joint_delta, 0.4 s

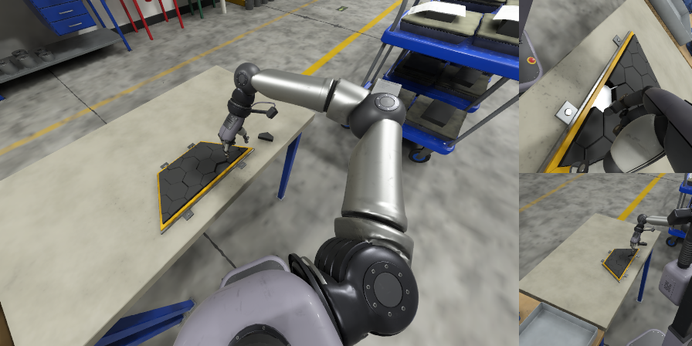R joints 107 43 75 89 -50 -77 -71, 477 -86 50, 4 -13 -99, -36 92 -14, 45, tips 12 0 104, 12 79 105, 5 37 62, -8 34 56. Torso joints 676. Base. Head -21 58. Camera 116 -25 474, 50 -19 -85, -36 -93 0

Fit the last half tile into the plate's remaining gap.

R530669464549429654773499t500500500i500500500m500500500r500500500 B500500500 E500500
